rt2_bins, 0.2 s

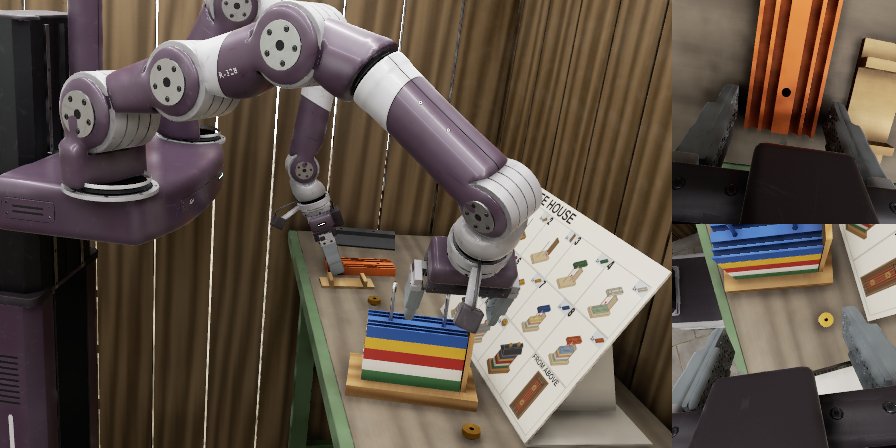R 542 -285 202, -6 58 -81, 99 11 0, 94. L 352 297 20, 37 9 -92, 23 -97 0, 74. Base. Camera 440 -1078 555, -6 95 -31, 99 10 9

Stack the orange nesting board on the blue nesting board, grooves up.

0 128 128 128 128 128 128 0 128 128 127 128 128 128 162 128 128 128
